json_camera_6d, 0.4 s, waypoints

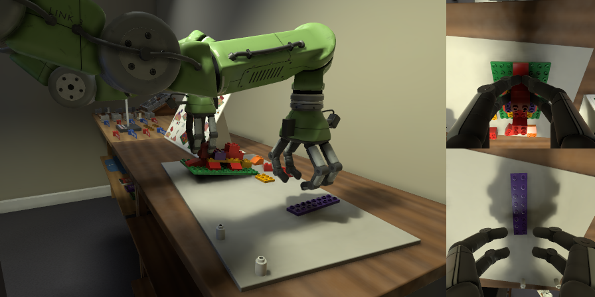R 153 72 582, -1 97 23, 54 20 -82, 36, tips 18 -26 131, 18 26 130, -18 26 131, -18 -26 131. L -61 -2 797, -1 97 23, -41 -21 89, 0, tips 18 8 146, 18 -5 146, -18 -22 146, -18 22 147. Base. Camera 1018, 0 -97 -23
{"right": {"position": [0.153, 0.072, 0.582], "rotation": [0.844, -0.119, 0.523, 0.537, 0.198, -0.820], "gripper": 0.036, "thumb": [0.018, -0.026, 0.131], "index": [0.018, 0.026, 0.130], "middle": [-0.018, 0.026, 0.131], "ring": [-0.018, -0.026, 0.131]}, "left": {"position": [-0.061, -0.002, 0.797], "rotation": [-0.914, 0.086, -0.396, -0.406, -0.209, 0.890], "gripper": 0.000, "thumb": [0.018, 0.008, 0.146], "index": [0.018, -0.005, 0.146], "middle": [-0.018, -0.022, 0.146], "ring": [-0.018, 0.022, 0.147]}, "base": [0.000, 0.000, 0.000]}

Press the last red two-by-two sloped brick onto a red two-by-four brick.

{"right": {"position": [0.153, 0.072, 0.582], "rotation": [0.844, -0.119, 0.523, 0.537, 0.198, -0.820], "gripper": 0.036, "thumb": [0.018, -0.027, 0.131], "index": [0.018, 0.026, 0.131], "middle": [-0.018, 0.026, 0.131], "ring": [-0.018, -0.026, 0.131]}, "left": {"position": [-0.064, 0.006, 0.796], "rotation": [-0.914, 0.087, -0.396, -0.405, -0.209, 0.890], "gripper": 0.000, "thumb": [0.018, 0.005, 0.145], "index": [0.018, -0.002, 0.144], "middle": [-0.018, -0.018, 0.145], "ring": [-0.018, 0.017, 0.146]}, "base": [0.000, 0.000, 0.000]}
